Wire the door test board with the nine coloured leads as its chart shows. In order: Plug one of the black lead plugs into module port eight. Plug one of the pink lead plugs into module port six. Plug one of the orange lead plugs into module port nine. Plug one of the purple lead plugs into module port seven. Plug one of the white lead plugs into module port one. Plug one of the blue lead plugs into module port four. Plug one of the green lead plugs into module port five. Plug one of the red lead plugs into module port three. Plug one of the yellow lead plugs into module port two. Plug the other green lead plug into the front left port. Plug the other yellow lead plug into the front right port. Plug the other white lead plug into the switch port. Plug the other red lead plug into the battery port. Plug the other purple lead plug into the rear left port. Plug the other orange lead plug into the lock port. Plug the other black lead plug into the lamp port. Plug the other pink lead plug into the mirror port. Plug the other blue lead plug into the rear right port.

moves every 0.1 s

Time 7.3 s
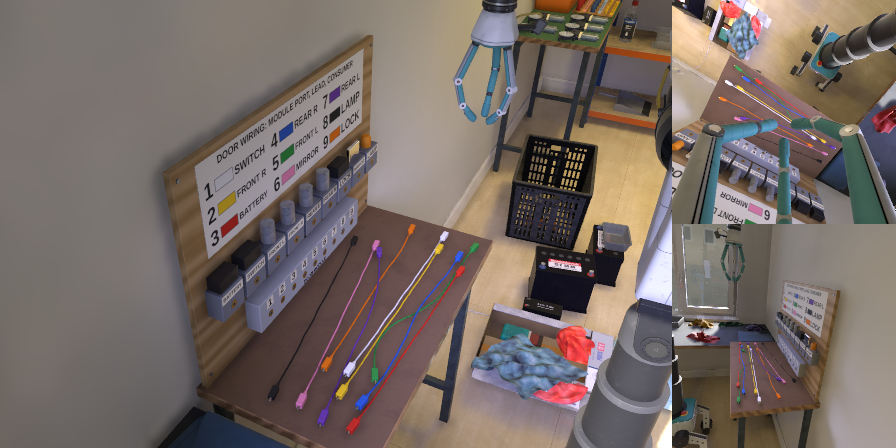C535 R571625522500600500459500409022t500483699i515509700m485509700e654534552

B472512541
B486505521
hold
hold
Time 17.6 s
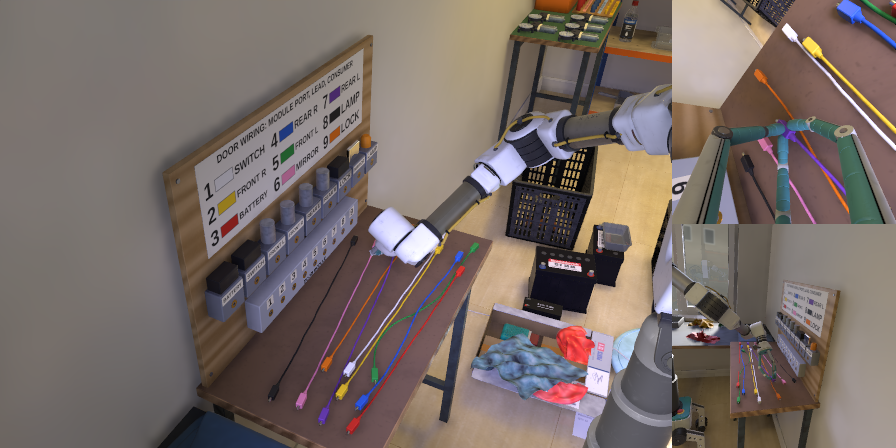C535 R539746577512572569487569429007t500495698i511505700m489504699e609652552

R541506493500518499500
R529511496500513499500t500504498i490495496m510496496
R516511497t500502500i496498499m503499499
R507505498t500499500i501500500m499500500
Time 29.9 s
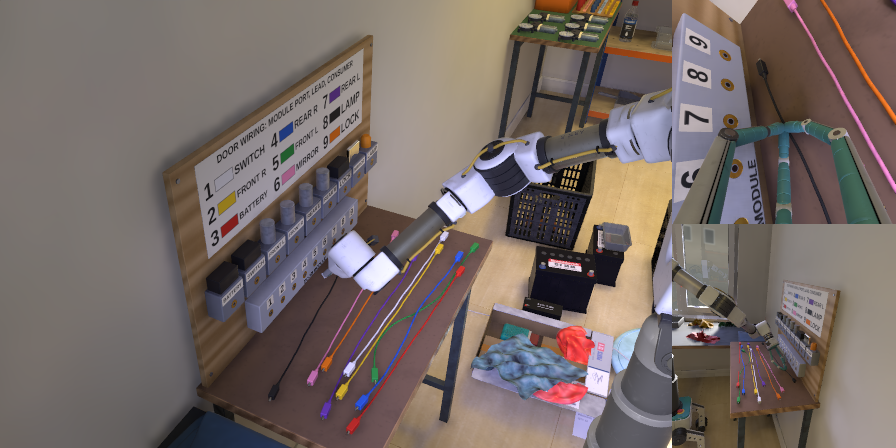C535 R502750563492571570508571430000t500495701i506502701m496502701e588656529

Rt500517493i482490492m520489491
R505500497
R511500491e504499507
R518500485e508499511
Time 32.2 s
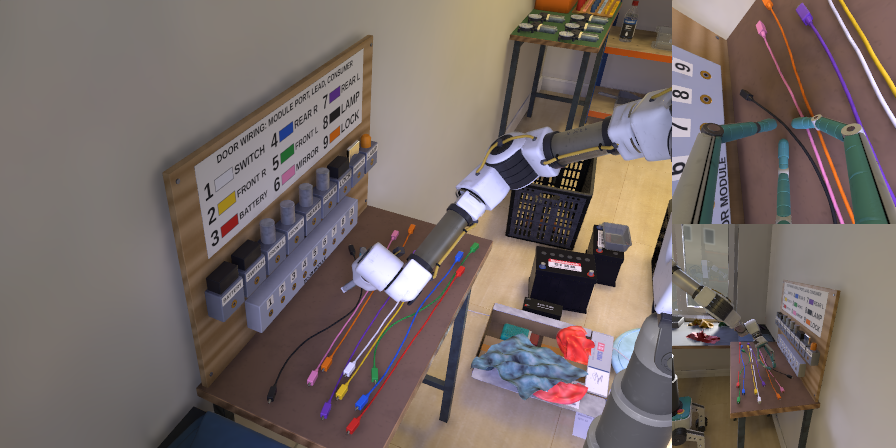C535 R517749551492571570508571430025t500482699i517509699m483509699e595656537

R501479500m500502501
R501465509
R501453525i498499499m501499500
R502450542i498498499m502498500e513469535
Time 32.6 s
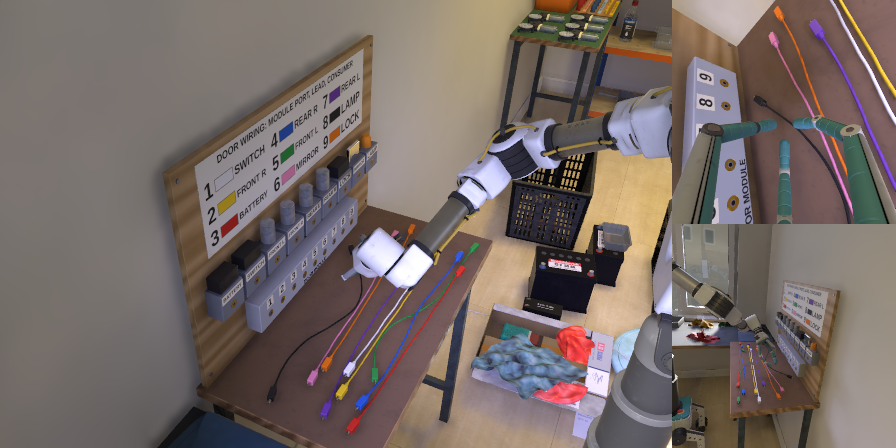C535 R517739554492571570508571430026t500482699i517510700m483510700e596653541

R503454556499501500500
R503460563
R503468565
R502481555
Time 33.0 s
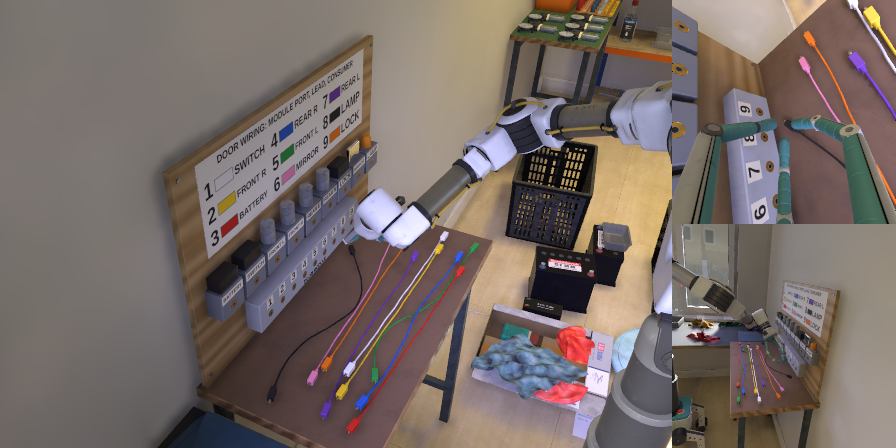C535 R517727574492572569507570429023t500482699i516509700m485509700e602643552

R502497538
R502507520
R501508508
hold
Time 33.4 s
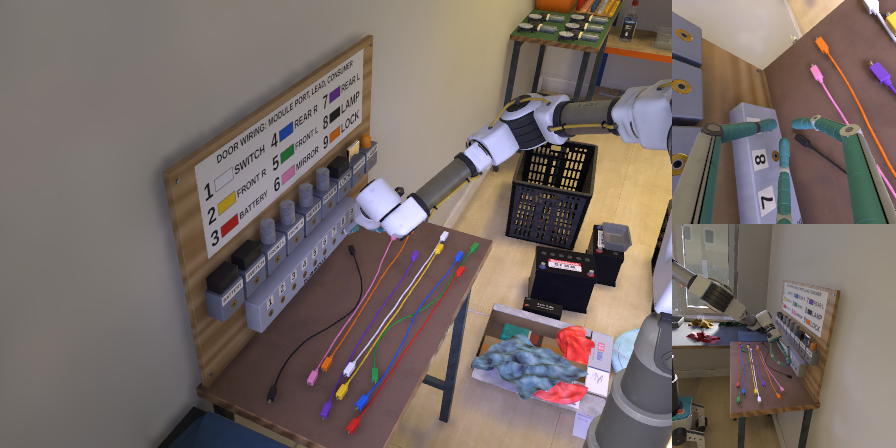C535 R518729581493572569507570429023t500482699i516509700m485509700e605642555

hold
hold
hold
R497509499
R493521498500500499500
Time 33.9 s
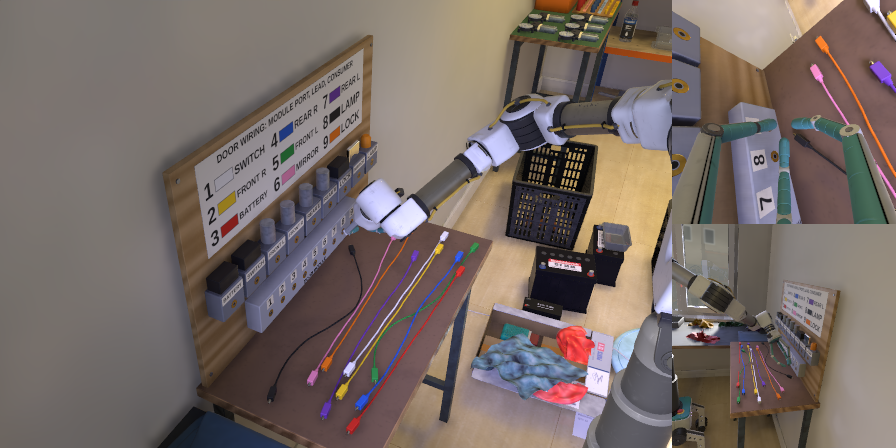C535 R518730581492572569507570429023t500482699i516509700m485509700e605643554

R488533498500499499500
R486538497
R487537498
R491534498
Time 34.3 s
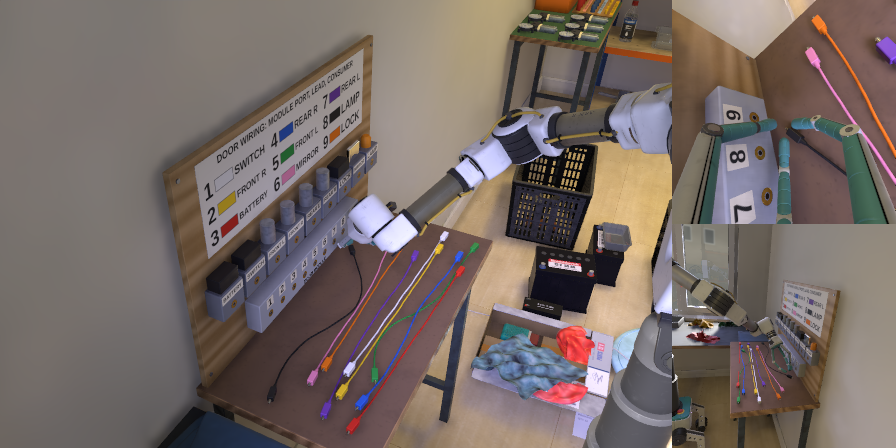C535 R514741581493572569508570429023t500482699i516509700m485509700e600648547

R494526498
R497520498t500502500i497498499m503498499e492508487
R498512499t500504500i495497499m505497499e495504492
R499506499t500504500i495497500m505497500
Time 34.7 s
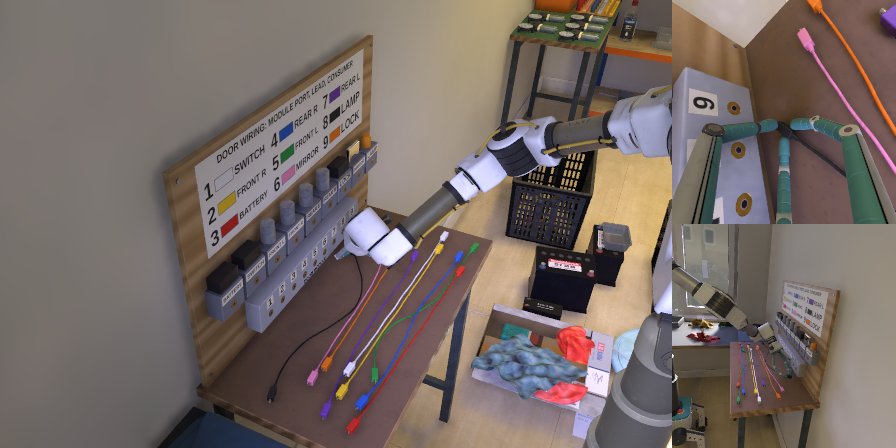C535 R512749581493572569508570429018t500484699i514508699m487508699e597652543

R500502499t500504500i496498500m504498500
Rt500504500i501501500m499501500
R501501499t500504501
Rt500504500
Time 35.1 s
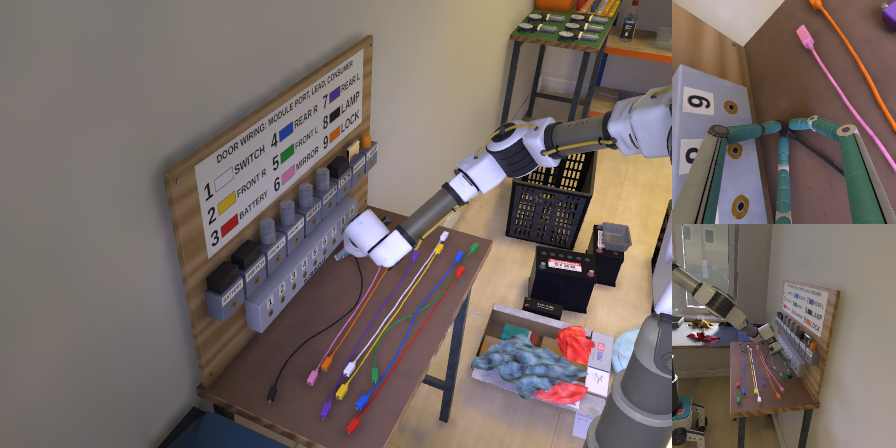C535 R512749581493572569508570429014t500489699i513506700m488506699e597652542

Rt500502499i496499499m504499499
Rt500506497i489495497m510495497
Ri490496497
Rt500507498
R502498499t500508498i489496497m510495497
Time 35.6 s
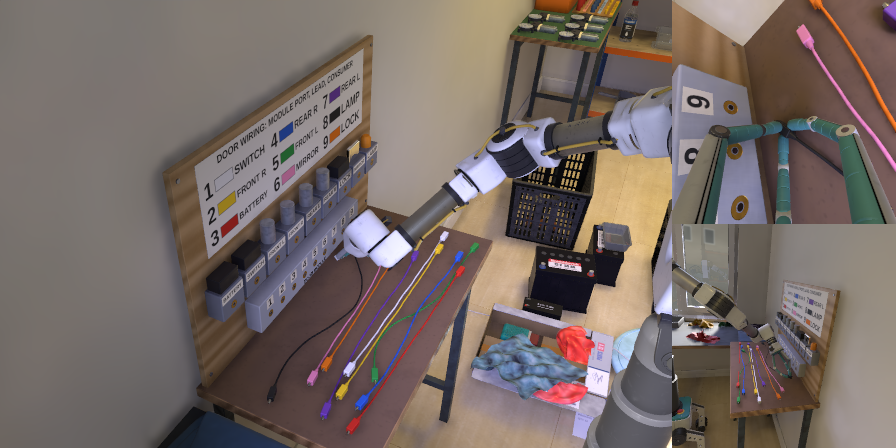C535 R512749581492572569508570429010t500490699i512505699m489505699e597652542

R506491500500501500500t500509497i488495496m512494496
R513485503500503500500i487494495m513494495
R524484510500506500500t500509496i485493494m515492494
R534488519500509500500i484492493m517491493
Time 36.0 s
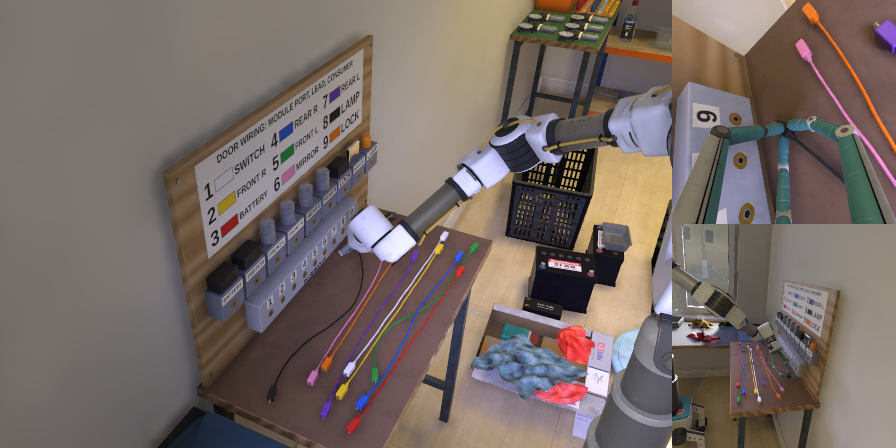C535 R516746583495572570506570429007t500494697i511505699m489505699e599651545

R536494529500512500500t500508497i483492493m518491492
R533497537500514500500
R528498543500515500500
R526497546500516500500i483492493
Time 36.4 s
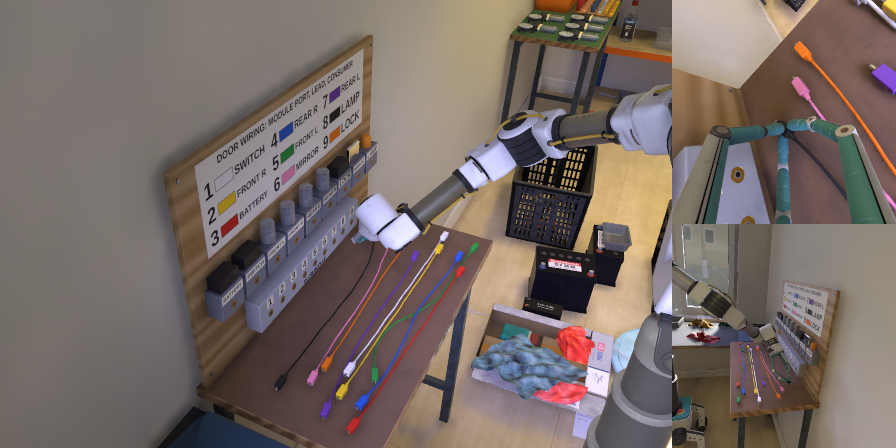C535 R527746594505572569495569428007t500494697i511505699m489504699e604650550

R526498546500516500500
R527498546500515500500
R527499545500515500500t500507498m519493492e497499498
R527500543501514500500e494500496
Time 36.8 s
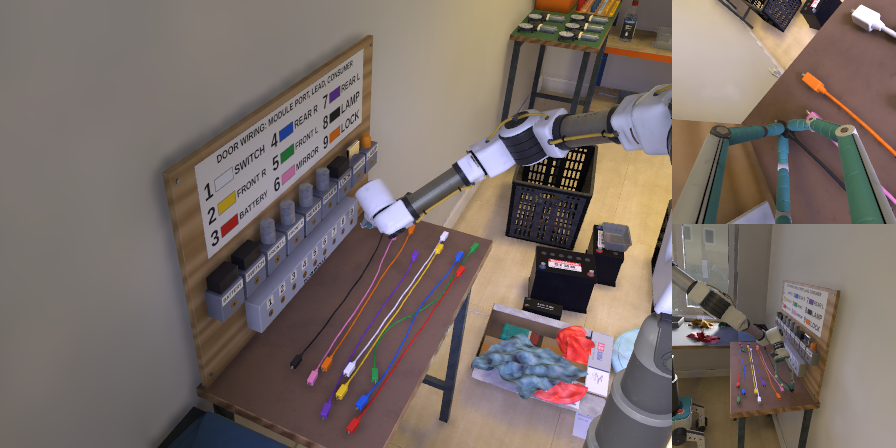C535 R535746607515572568485569429007t500494697i511504699m489504699e605650551

R521505534501512500500
R515510523t500505498i486495495m514494494
R508509511500504500500t500502499i495498498m505498498
Rt500499500i501500500m499500500
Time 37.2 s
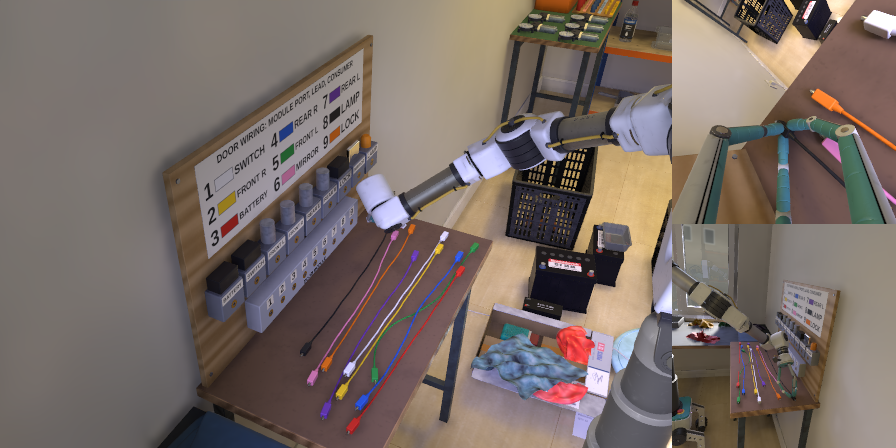C535 R540748616522572566478570432008t500493698i512505699m489505699e603651548

R502499500t500499500i501501500m499501500
R502497499t500498500i501501500m499501500
Rt500497500i502501500m499501500
Rt500493501i504503500m496502500
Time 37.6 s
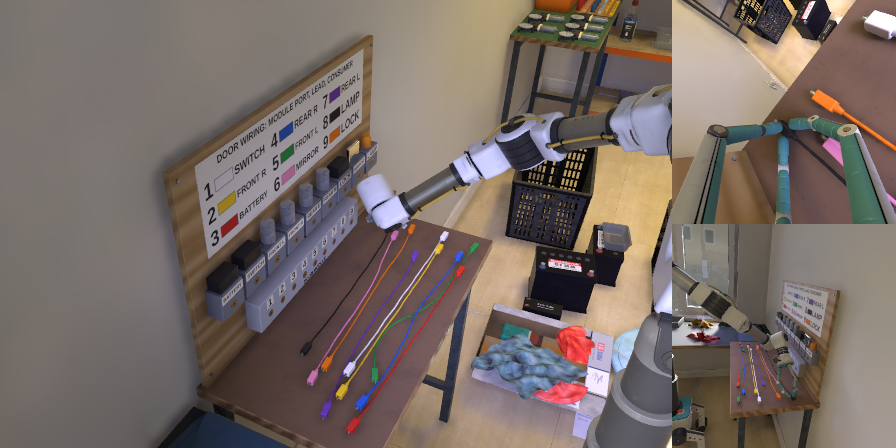C535 R541749617522572566478570432014t500490698i514506699m487506699e603651548

Rt500493501m496503500
Rt500494501i501502500m498502500
Rt500496501i500501500
Rm500501500
hold
Ri500501500
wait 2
R501497498
hold
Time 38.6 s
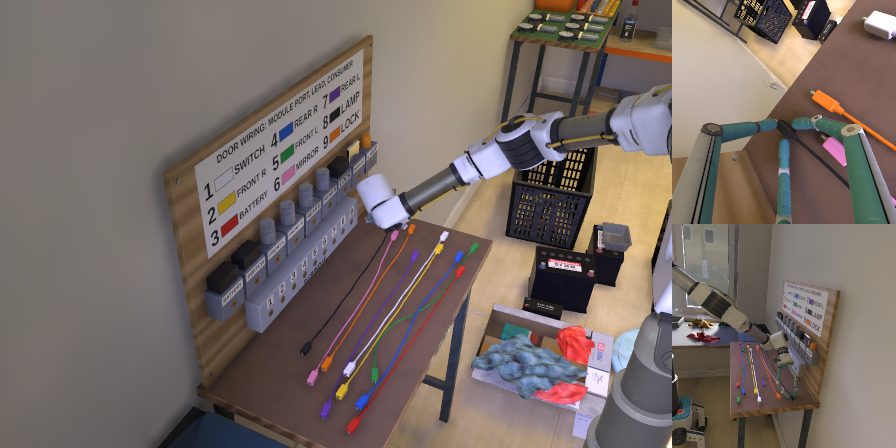C535 R541748617522572566478570432025t500482699i516510699m484509699e603651548

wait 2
R501498499
hold
R501491498500499500500t500502500i498499500m502499500
R502478498500498500500t500506498i493496498m508495498
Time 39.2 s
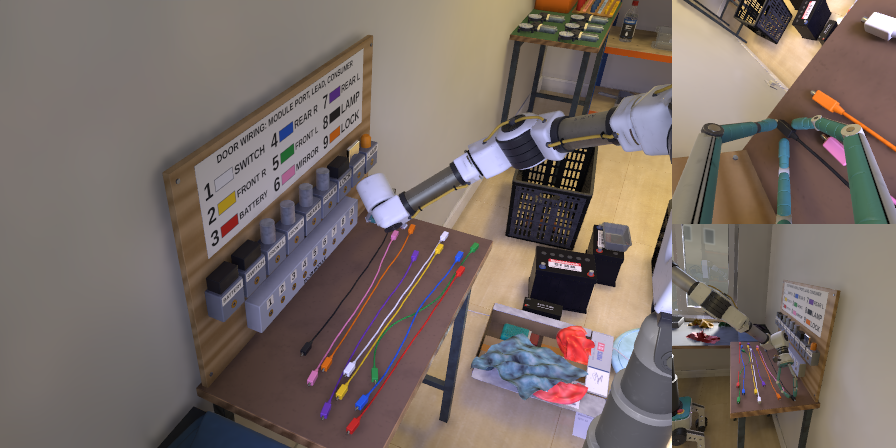C535 R541748616522572566478570432022t500483699i515509699m485509699e603651548

R500468492500493500500t500502500i498499500m502499500
R498463481500486500500t500498501i501501501m498501501
R495469468500479500500
R492478460500475500500
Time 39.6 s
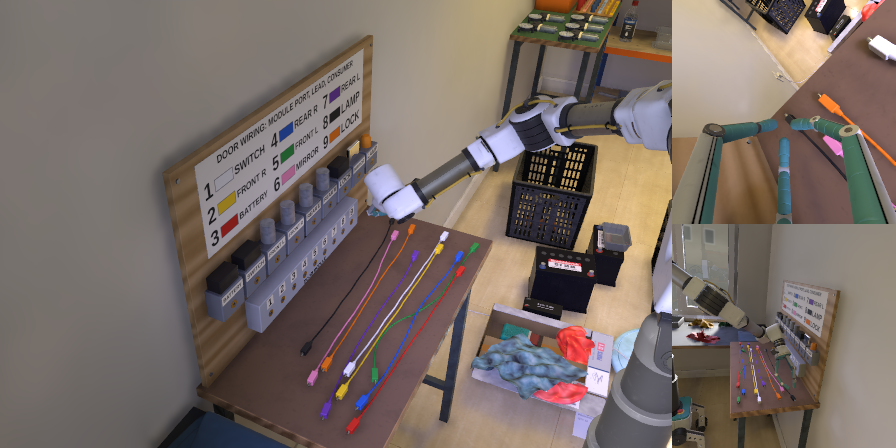C535 R539738611512572568488570429022t500483700i515509700m485509700e611645557

R492487456500474500500i501500500
R490492455500474500500
R490494454500474500500
R490495455500473500500e518492511
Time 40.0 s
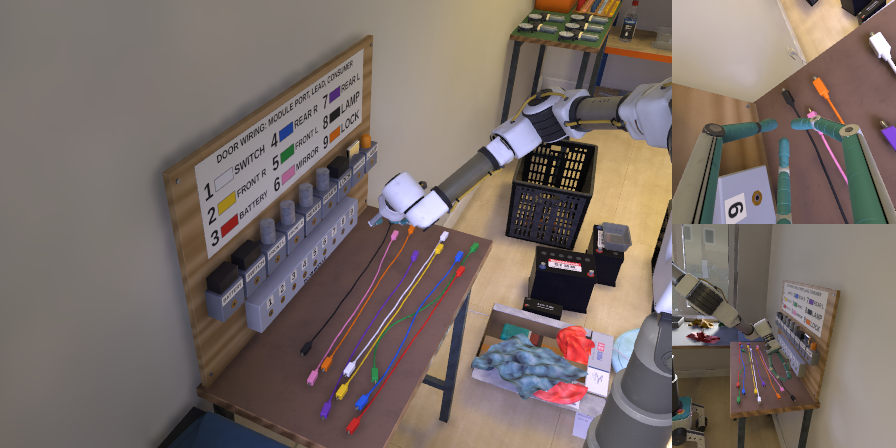C535 R534735598492572569509570429022t500483700i515509700m485509700e619642563

R490495455500473500500
R490495456500473500500
R490496456500473500500
R490495456500473500500
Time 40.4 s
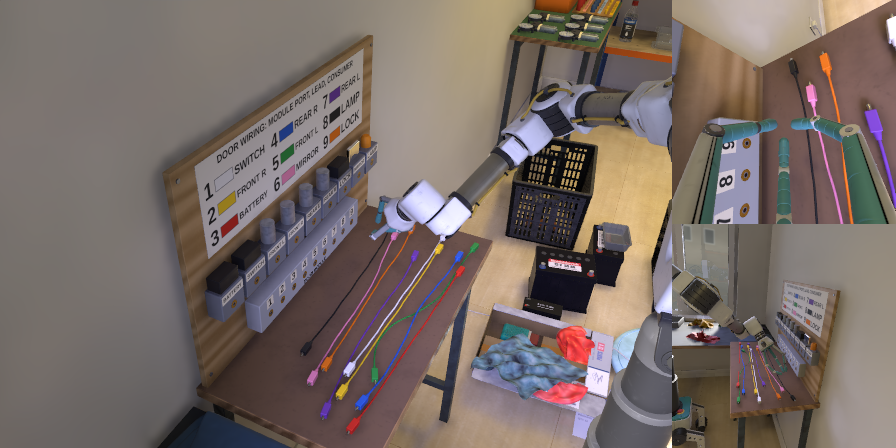C535 R530735586475572565526570433022t500483700i515509700m485509700e624640565

R490496456499473500500
R489495456499473500500
R489496457500473500500
R489495457500473501500
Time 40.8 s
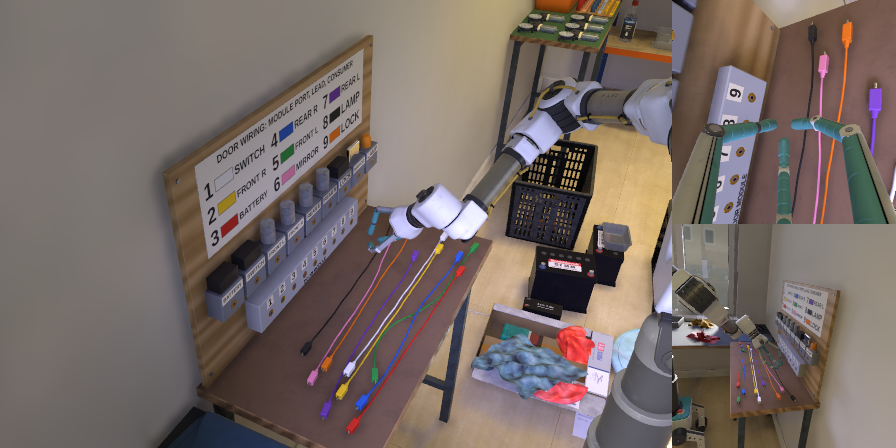C535 R525733570456572554546569445022t500483700i515509700m485509700e628639567

R489495458500473501500e508493505
R489495458500473500500
R488495458500473500500
R488496458500473500500
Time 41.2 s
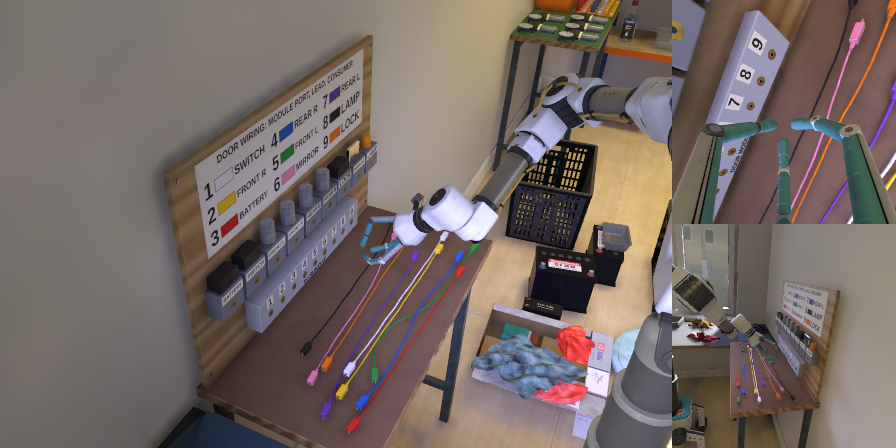C535 R521732558444572541559570458022t500483700i515509700m485509700e630637569

R488496458499473500500
R488495459499474500500
R487495459499473500500
R487495459500473500500
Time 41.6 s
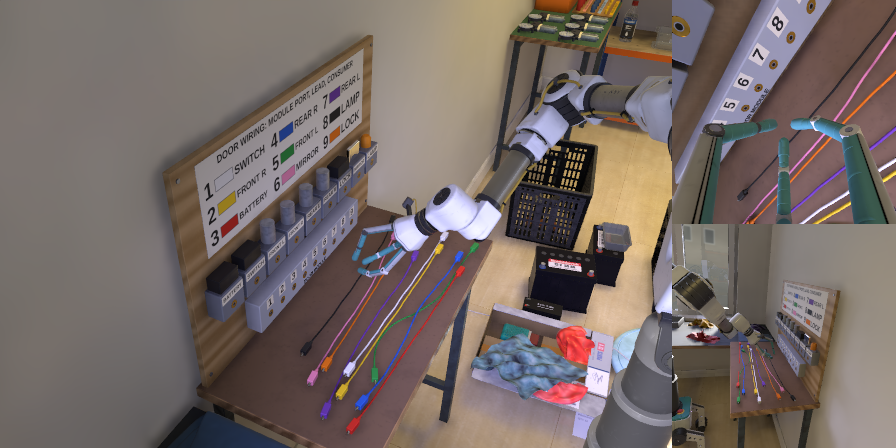C535 R515731543434572521569569479022t500483700i515509700m485509700e630635569

R487495459500473500500
R487495459500473501500
R486495459500473501500
R486496459500473500500
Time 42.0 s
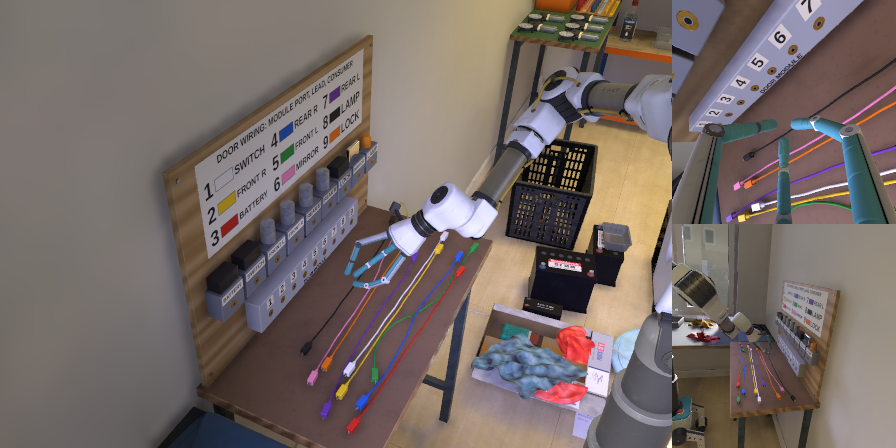C535 R511731529430572502572570499022t500483700i515509700m485509700e628633569

R486496458500473500500
R485495458499473500500
R485495459499473500500
R485495459499473500500
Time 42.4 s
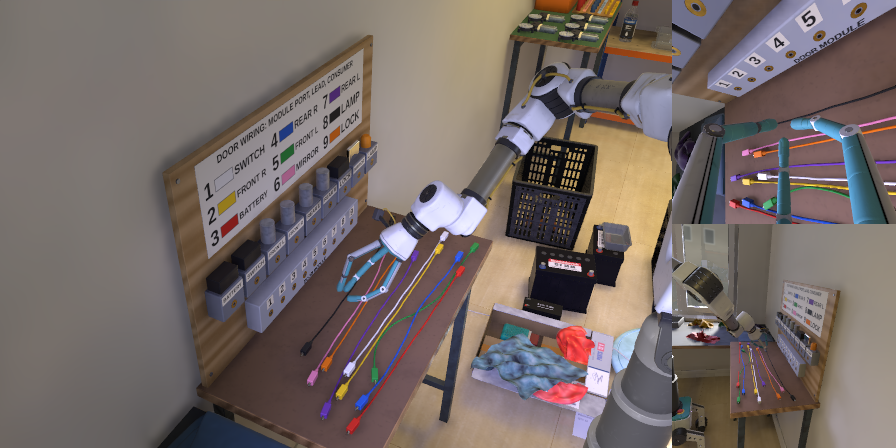C535 R507730517432572484570569517022t500483700i515509700m485509700e622630568

R484494459500473500500
R484495458500473500500
R484495459500474500500
R484495459500474500500
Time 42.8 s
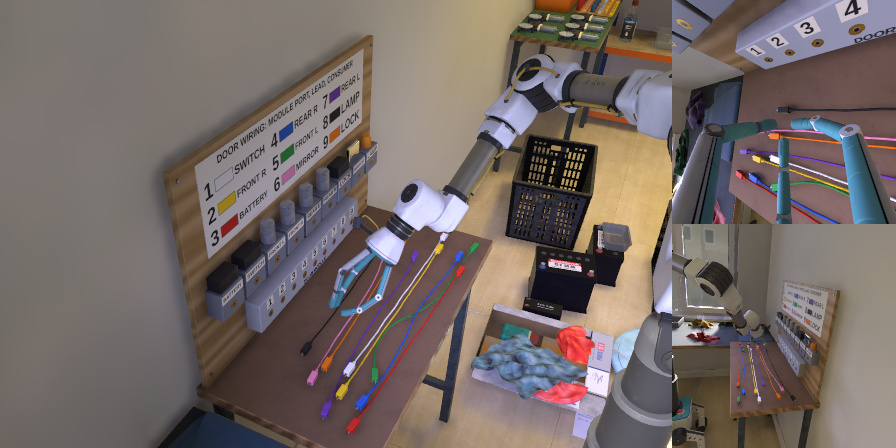C535 R501729501441572463561570538022t500483700i515509700m485509700e611625565

R484498460500474500500
R485501462500474500500
R488508469500478500500
R492515480500483500500
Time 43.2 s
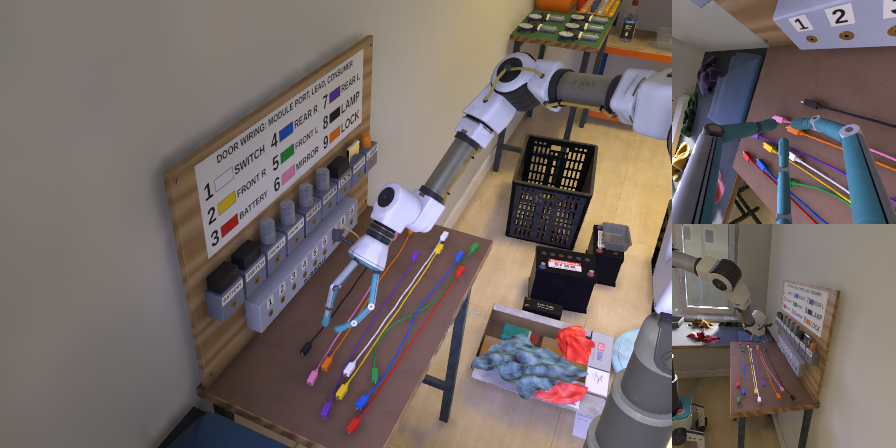C535 R497730490453572449549570552022t500483700i515509700m485509700e598621558

R496516489500489500500
hold
hold
hold
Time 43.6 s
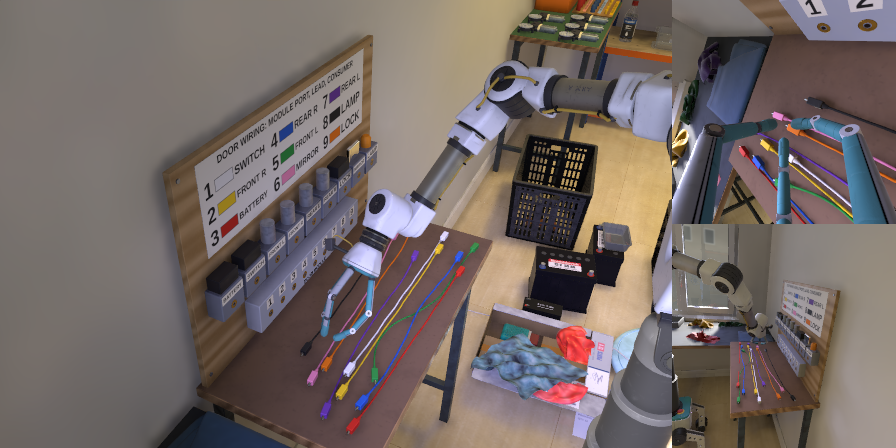C535 R497733488456572445545570556022t500483700i515509700m485509700e594624554

hold
hold
hold
R500500499
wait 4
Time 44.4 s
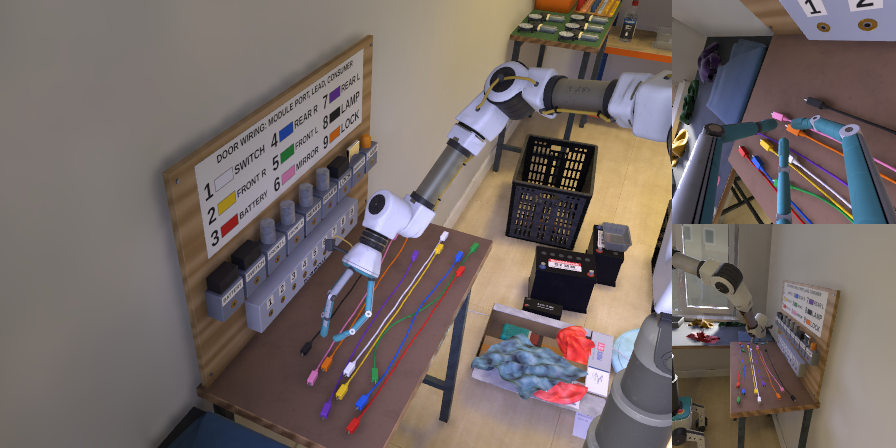C535 R497734488456572445545570556022t500483700i515509700m485509700e594624554

R492506504501501500500
R483514508501503500500
R474522513501504500500
R471526514501504500500
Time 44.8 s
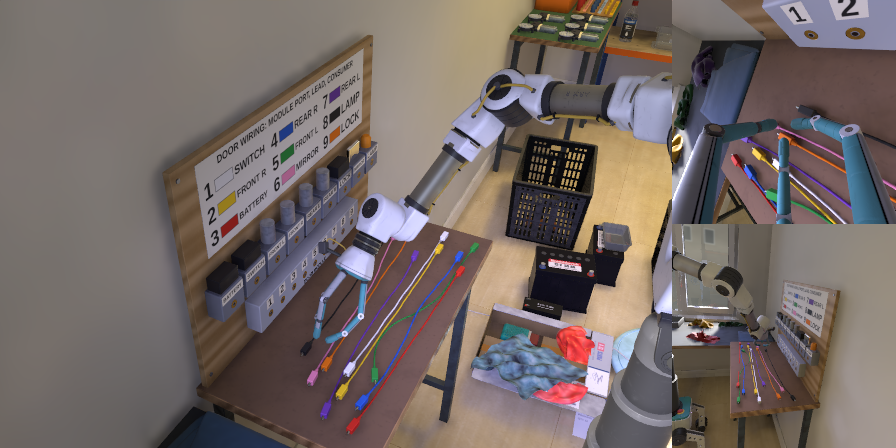C535 R492738491455572447546569555022t500483700i515509700m485509700e592627551

R474527513501504500500
R480526510
R487523505500502500500
R493518503t500504500i497499500m503498500
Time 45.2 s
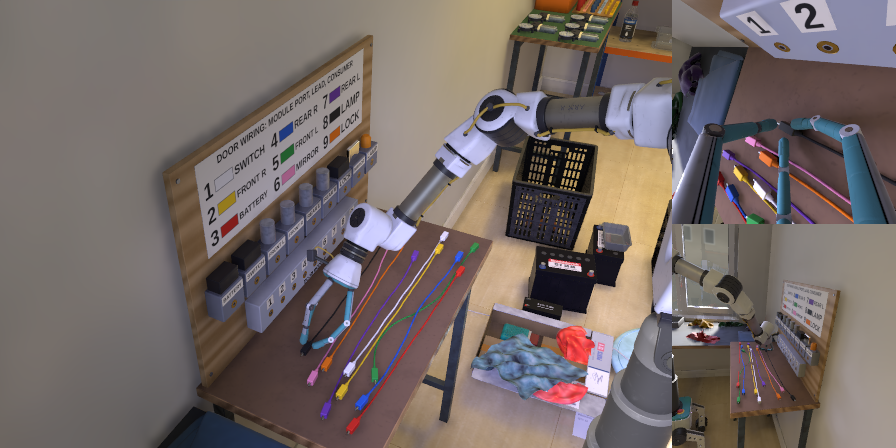C535 R485747494454572448548569554022t500483700i515509700m485509700e588635544

R497512501t500506500i496498500m505497500
R500507500t500506500i496498500m505497500
Rt500506500i496497500m501500500
R501502499t500506500i500501500
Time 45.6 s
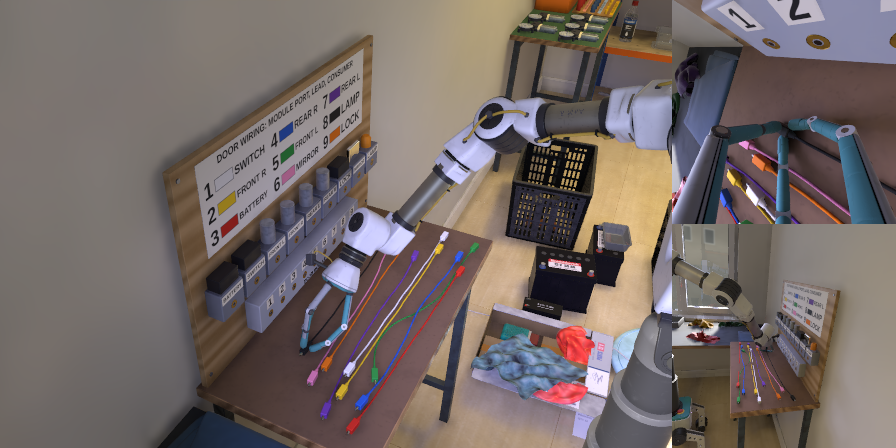C535 R485749495454572448548569554013t500490700i512506700m487506700e588639542

Rt500504498i495498498m507497498
Rt500508496i488495495m514493495
Rt500506497i490495497m512494496
Rt500508498i489496497m512495496
Rt500509497i488496496m513495495
Rt500510496i487495495m515494494
Rt500511496i485495495m516493494
Rt500511496i484494494m517492493
R501499499t500512496i482493493m519491492
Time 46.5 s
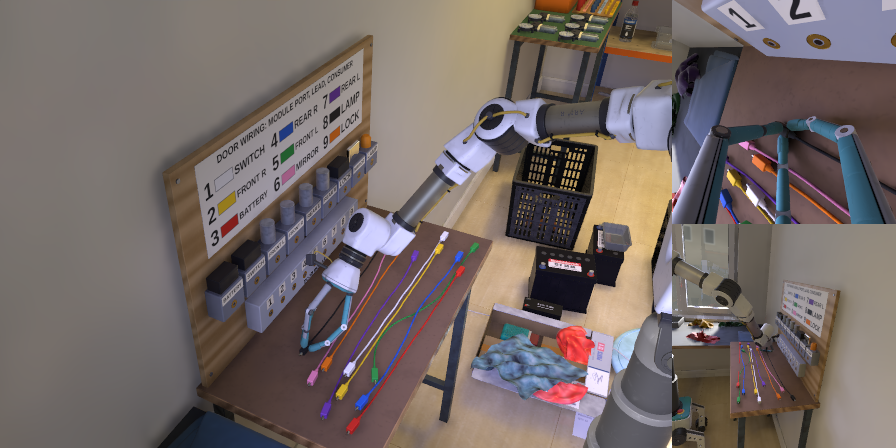C535 R485749494454572448548570554009t500492698i511505699m489505699e588639542

R502489499501501500500i481492493m520491492
R504476500501503500500t500513495i479492491m522490491
R509457502500507500500t500513495i478491491m524489490
R515443505499510501500i476489490m526488489
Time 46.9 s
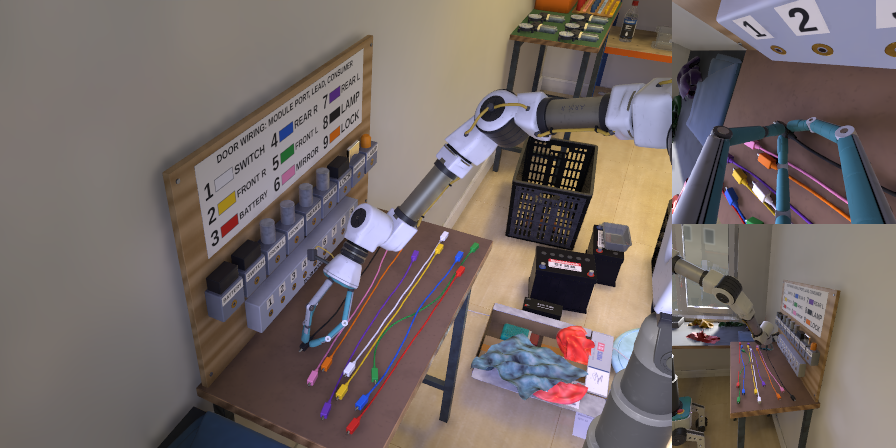C535 R485744495452572450549569553006t500495697i510506699m489505699e590634546

R523438512499515501500t500512496i475488489m527488488
R528442519499519501500t500513495i474488488m529487487
R532455527499522502500i473488487m530488486
R535468533498524502500
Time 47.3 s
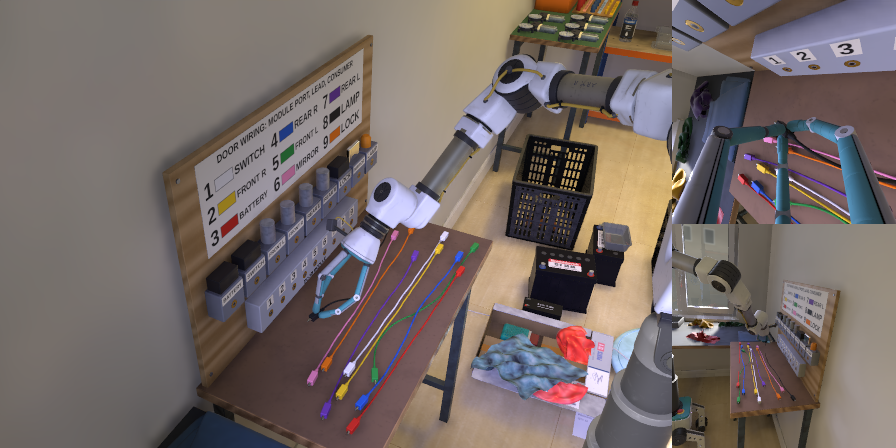C535 R492727501443571459557570542006t500495697i510505699m489504699e601621560

R536479537498525502500e561508532
R536484540498525502500
R535487541499525502500
R535488542500525503500
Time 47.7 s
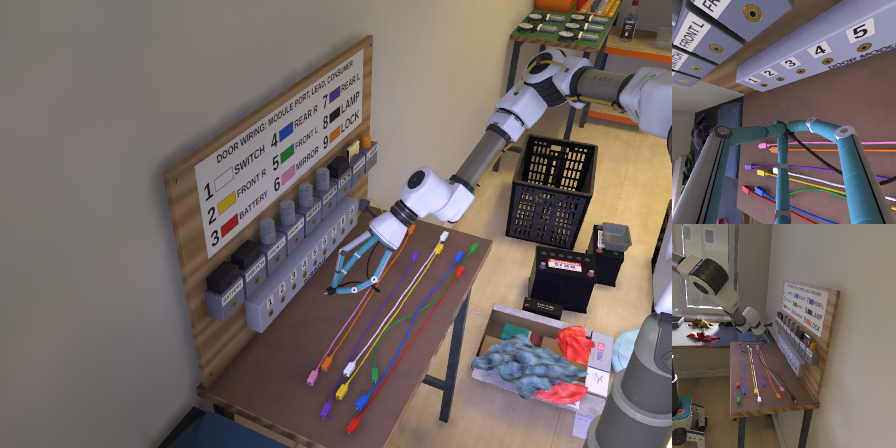C535 R501722512434569472564572526006t500495697i510505699m489504699e620623569

R534489541500525503500i472489487m531489486
R534489541500525503500
R534489541500525503500
R533490542500525503500t500512496m530491487
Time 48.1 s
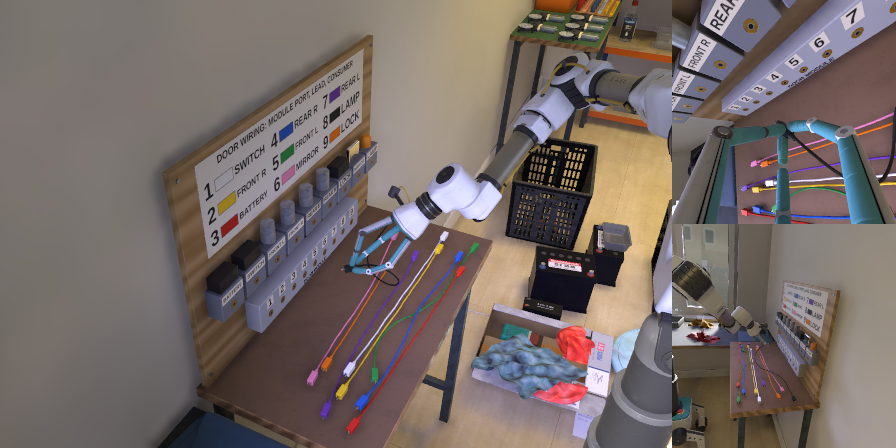C535 R512718528426567493567574506006t500496697i510506699m489504699e635627573

R531494544500525503500
R528500547500525502500
R523509552500525502500
R517518556501524502500t500510496i471489486m531491486
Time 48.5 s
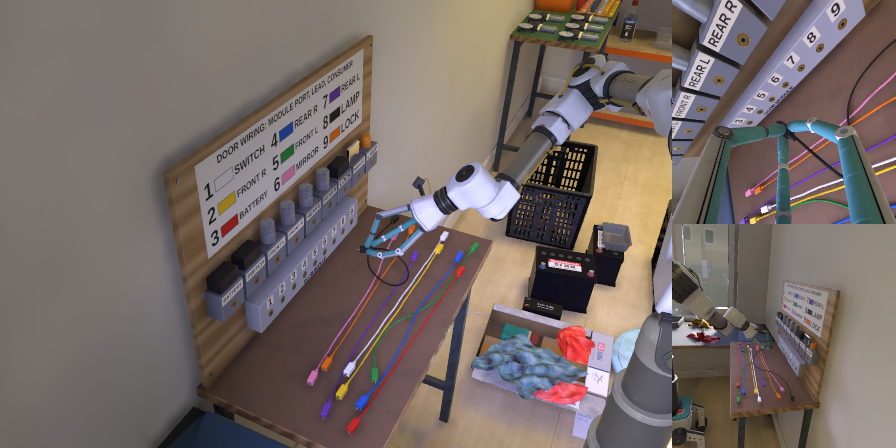C535 R521717544426566513564576488005t500496697i510506699m489505699e645628574

R509526559501523502500
R500530559501520502500
R490530555501517502500i472490487
R481527549501513502500
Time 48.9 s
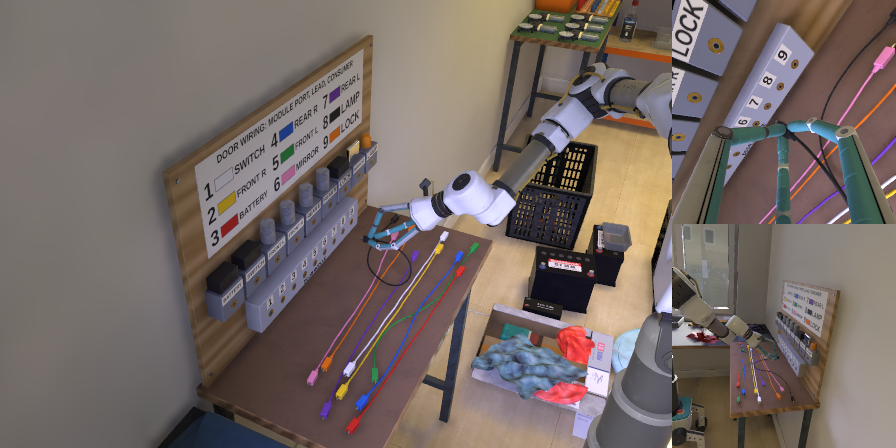C535 R523726564429564530559577475006t500496697i510506699m489505699e645633573

R477519537501509501500
R477511525
R484504513t500509497i471490487m532492486
hold
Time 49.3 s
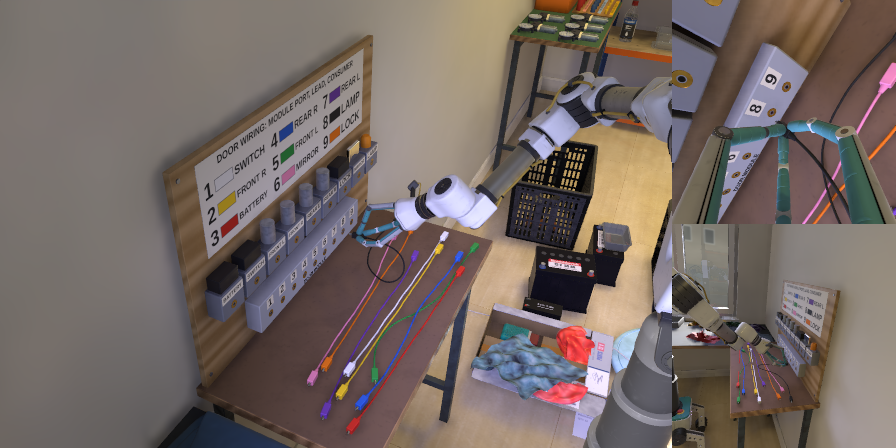C535 R517731574431563536556578471006t500496697i510506699m489505699e639637570

R497499501
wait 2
Rt500508497
hold
R500498499500501500500
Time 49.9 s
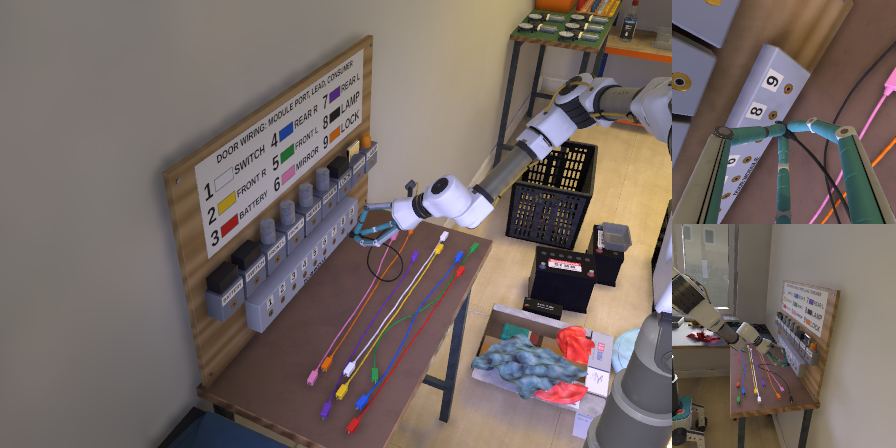C535 R515732575431563536556578471006t500496697i510506699m489505699e639637570

R499499499500505500500t500507498m533492486e493500499
R499499499500510500500m533493485
R499499499500510500500
R499499499i470491486
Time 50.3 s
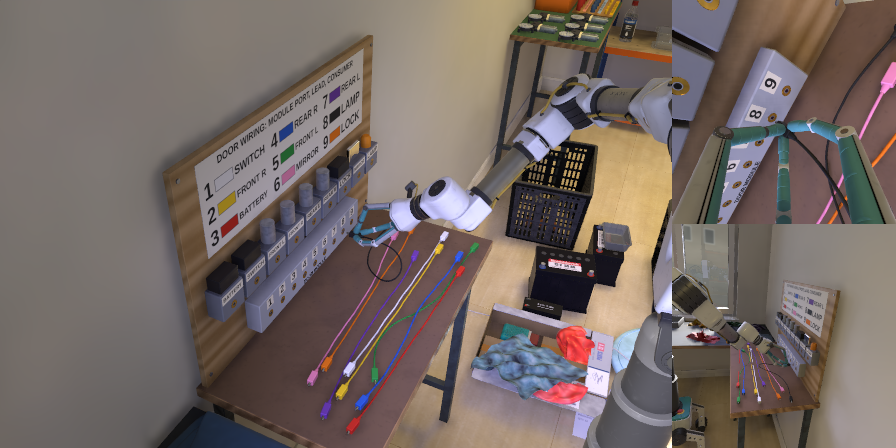C535 R515732576434563541554578467006t500496698i510506699m489506699e636638570

R497499501
R494498503t499506498
R492498504
R491498503
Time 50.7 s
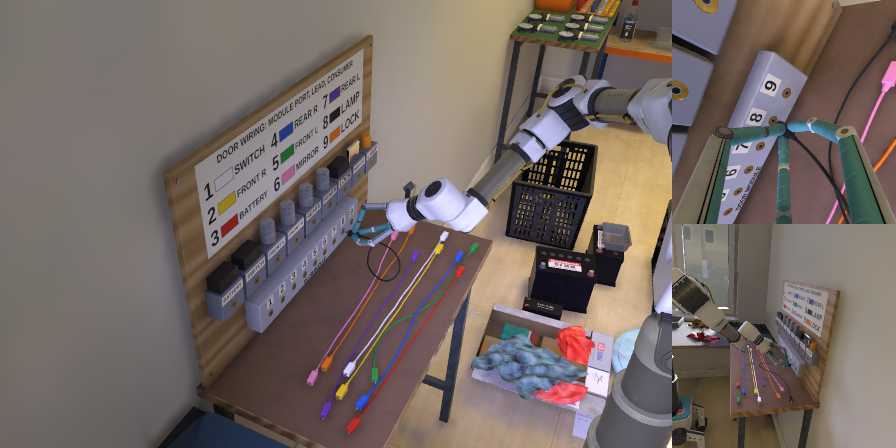C535 R514732577435563542553578465006t500496698i510506699m489506699e634638569

R493498503
R494498502
Rm533492485
R496498501i469491486
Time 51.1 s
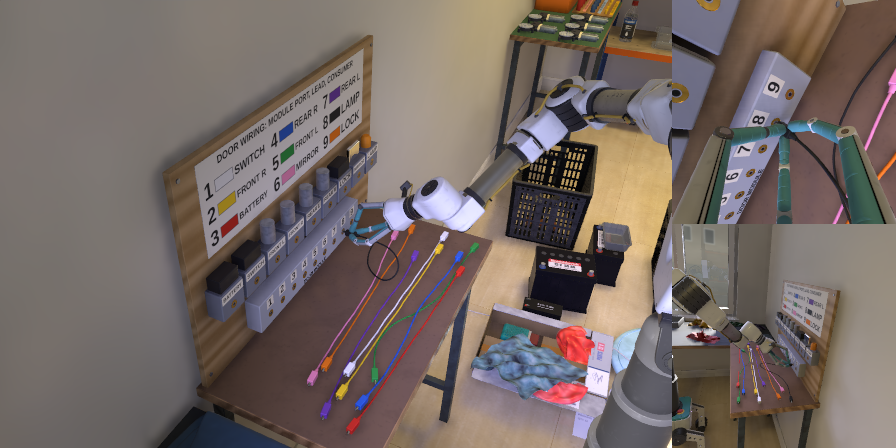C535 R512732577435563542553577465006t500496697i510507699m490507699e633638569

hold
hold
R496497501
R495496502
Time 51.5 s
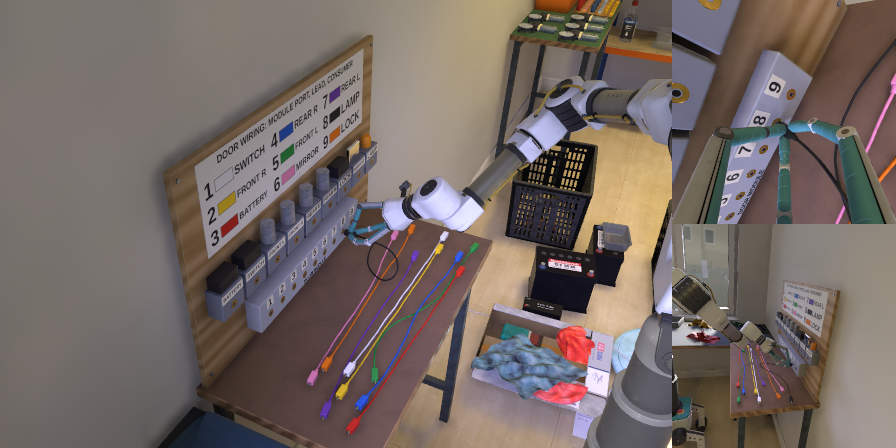C535 R512732578435563542553577465006t500497697i510507699m490507699e633638569

R494496502
R493496503
R494497503
R494497503
